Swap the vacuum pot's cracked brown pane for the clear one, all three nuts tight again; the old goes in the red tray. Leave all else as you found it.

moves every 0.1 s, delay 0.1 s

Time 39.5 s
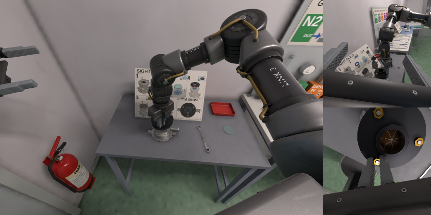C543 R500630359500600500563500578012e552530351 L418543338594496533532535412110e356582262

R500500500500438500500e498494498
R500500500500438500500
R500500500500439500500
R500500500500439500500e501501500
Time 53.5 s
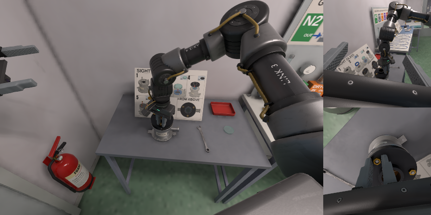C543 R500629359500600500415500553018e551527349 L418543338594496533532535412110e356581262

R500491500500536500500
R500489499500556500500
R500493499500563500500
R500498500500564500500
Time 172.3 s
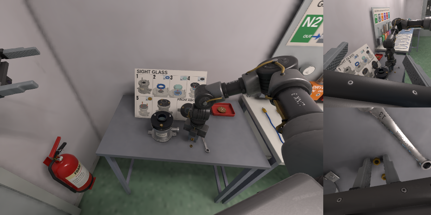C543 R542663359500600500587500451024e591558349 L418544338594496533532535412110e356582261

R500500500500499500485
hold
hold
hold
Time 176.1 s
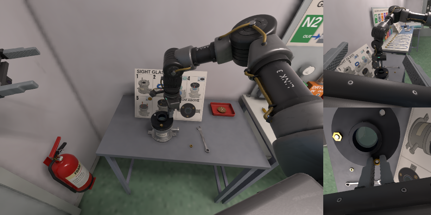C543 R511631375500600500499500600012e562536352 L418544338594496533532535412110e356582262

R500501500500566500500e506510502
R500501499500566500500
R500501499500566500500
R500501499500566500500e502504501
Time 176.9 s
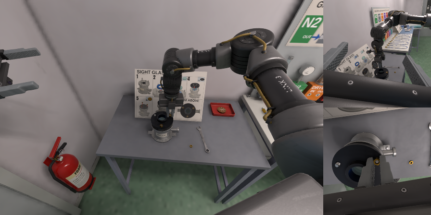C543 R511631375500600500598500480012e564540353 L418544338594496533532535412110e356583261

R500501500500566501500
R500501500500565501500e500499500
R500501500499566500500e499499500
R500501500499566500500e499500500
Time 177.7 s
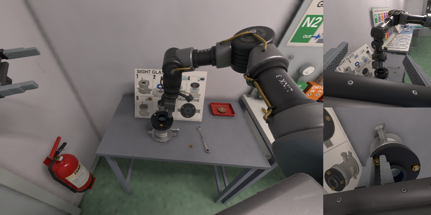C543 R511631375500600500460500408012e564540353 L418544338594496533532535412110e356582261

R500501500500567501500e502502500
R500501500499563500510e500501500
R500501500499542500506
hold
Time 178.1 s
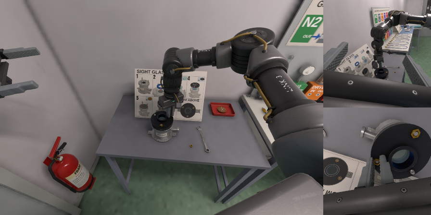C543 R511631375500600500403500474012e563540353 L418544338594496533532535412110e356582262

hold
R500499500500496500500
R501493500500476500500e500489498
R501488500500453500500e500481496
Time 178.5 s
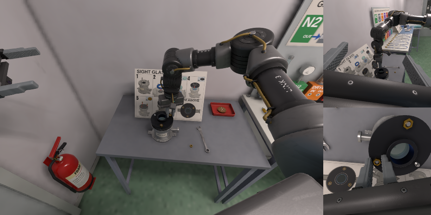C543 R511631375500600500406500467018e563540353 L418544338594496533532535412110e356582261

R501489500500439500500e498481496
R500495499500436500500e497486497
R500499500500436500500e496488497
R500500500500435500500
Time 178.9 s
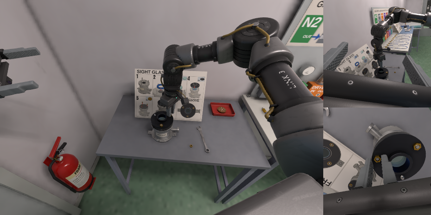C543 R511628375500600500453500412018e562533352 L418544338594496533532535412110e357582262

R500500500500436500500
R500499500500436500500e499495499
R501500500500436500500
R500500500500436500500e501500500
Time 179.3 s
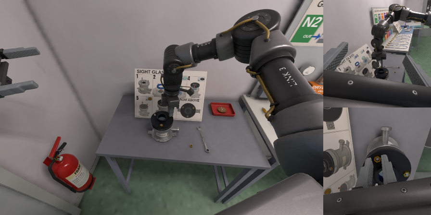C543 R512628375500600500547500412018e561531351 L418544338594496533532535412110e357582261

R500500500500436500500
R500500499500435500500e501501500
R500500499500436500500
R500500499500436500500e501503501
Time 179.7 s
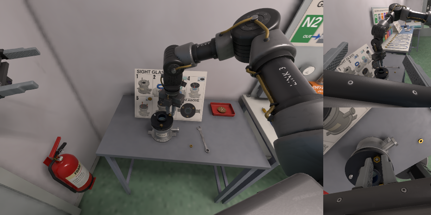C543 R511628375500600500598500480018e561530351 L418544338594496533532535412110e357582261

R500499500500436500500
R500500500500436501500e502503501
R500500500500436501500
R500500500500437500500e501501500
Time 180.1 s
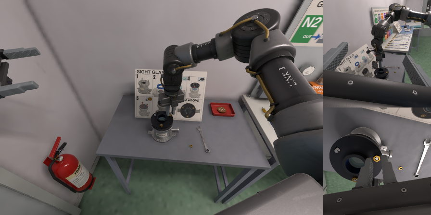C543 R511628375500600500585500553018e561531351 L418544338594496533532535412110e357582261

R500499500501436500500
R500500500500436500500e501503501
R500500500500435500500
R500500500500436500500e501503501
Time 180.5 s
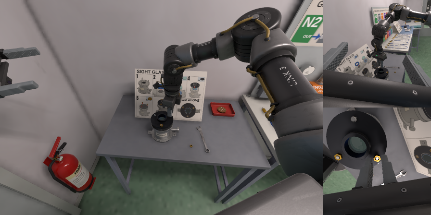C543 R511628375500600500503500600018e561531351 L418544338594496533532535412110e357582261

R500500500500436500500
R500501500500440500500
R500506500500460500500
R500510499500483500500
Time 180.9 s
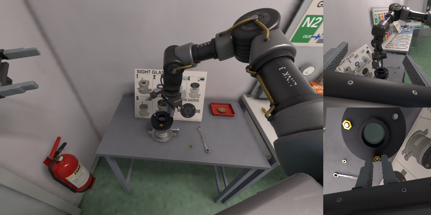C543 R511628375500600500437500577018e560530351 L418544338594496533532535412110e356582261

R500509500
hold
hold
hold
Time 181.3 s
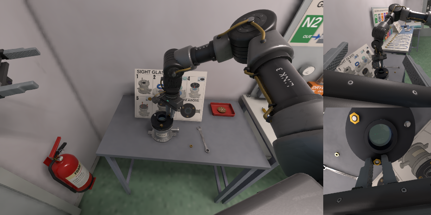C543 R511631375500600500431500573018e560531351 L418544338594496533532535412110e356582261

R500500499500500500491
hold
hold
hold
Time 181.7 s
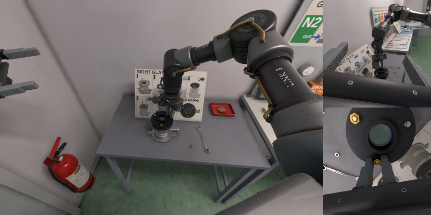C543 R511631375500600500431500573012e560531351 L418544338594496533532535412110e357582261

R501500500500504500500
R501500500500524500500
R501500500500547500500
R501500500500561500500
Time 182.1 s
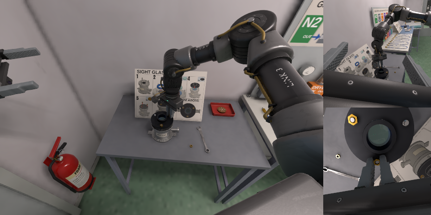C543 R511631375500600500455500590012e561533352 L418544338594496533532535412110e357582261

R501500500500564500500
R501500500500564500500
R501500500500565500500
R501500500500565500500
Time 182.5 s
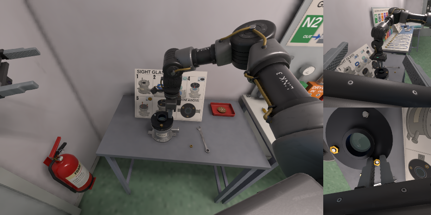C543 R511631375500600500530500595012e563538353 L418544338594496533532535412110e357582261

R501500499500564500500e504507501
R501500499500564500500e500500500
R501500499500565500500
R500500499500565500500e499499500
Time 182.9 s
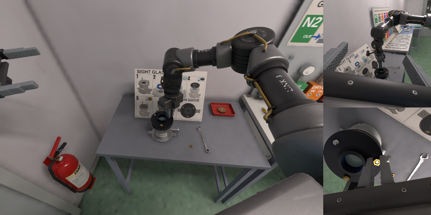C543 R511631375500600500596500529012e564540353 L418544338594496533532535412110e357582261

R500500499499565500500e499499500
R500500499499563500500e497499500
R500500499499564500500e499500500
R500500499500564500500
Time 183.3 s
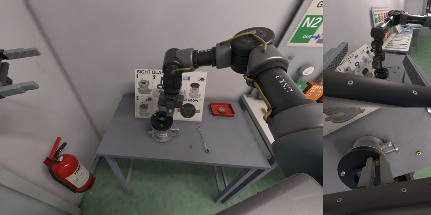C543 R511631375500600500589500454012e564540353 L418544338594496533532535412110e356583261

R500500499500565500500e499500500
R500500499500565500500
R500500499500564500500e499495499
R500500499500564500500
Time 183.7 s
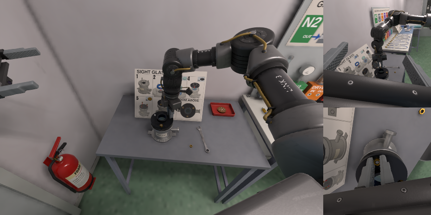C543 R511631375500600500510500401012e564541353 L418544338594496533532535412110e356582261

R500500500500563500500e498499500
R500500500499564500500e500500500
R500500500500565501500e500499500
R500500500500565501500e500500500
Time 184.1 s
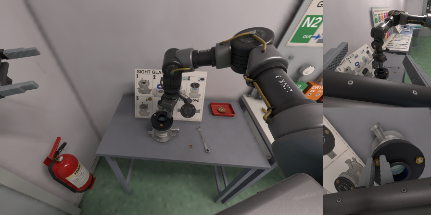C543 R511631375500600500440500420012e563540353 L418544338594496533532535412110e356582262

R500500500500561500510
R500500500500540500506
R500500500500517500500
hold
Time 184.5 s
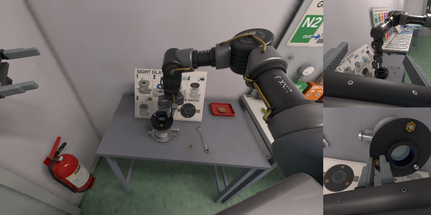C543 R511631375500600500403500476018e564542353 L418544338594496533532535412110e357582261

R500499500500496500500
R500493500500475500500e500489498
R501488500500453500500e500480496
R501489500500439500500e498481496
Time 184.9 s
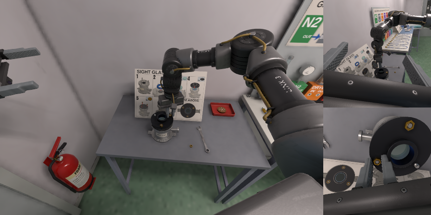C543 R511630375500600500409500458018e564538353 L418544338594496533532535412110e356582261

R501495500500436500500e497486497
R500499500500436500500e496488497
R500500500500436500500
R500500500500435500500
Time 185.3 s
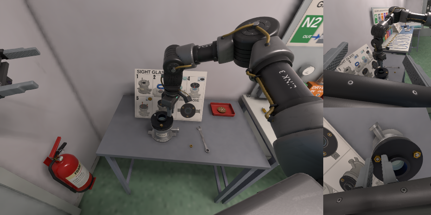C543 R511628375500600500483500401018e562533351 L418544338594496533532535412110e356582261

R500500500500435500500
R500500500500435500500e498495499
R500500500500435500500e500499500
R500500500500436500500
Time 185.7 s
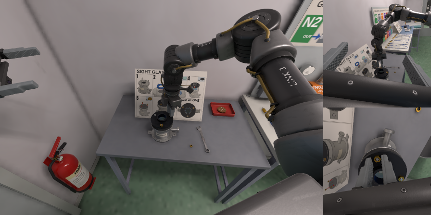C543 R511628375500600500565500424018e561531351 L418544338594496533532535412110e357582262

R500500500500436500500e500501500
R500500499500436500500
R500500499500436500500e500500500
R500499500500435500500e501500500
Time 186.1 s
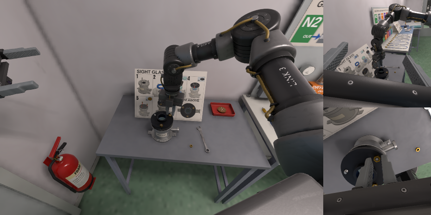C543 R511628375500600500600500501018e561530351 L418544338594496533532535412110e356582261

R500499500500436500500
R500500500500436500500e501500500
R500500500500436500500e501500500
R500500500500435501500e502503501
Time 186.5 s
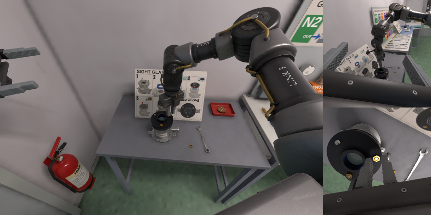C543 R511628375500600500572500570018e561530351 L418544338594496533532535412110e357582261

R500500500500436500500e501500500
R500500499500436500500e501503501
R500500500500435500500
R500500500500435500500e501501500
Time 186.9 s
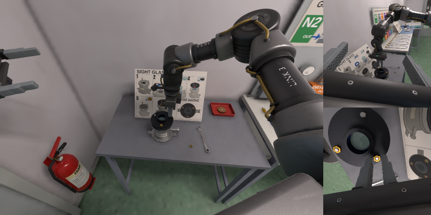C543 R511628375500600500482500598018e561531351 L418544338594496533532535412110e356582261

R500501500500440500500
R500507499500461500500
R500511500500483500500
R500510500
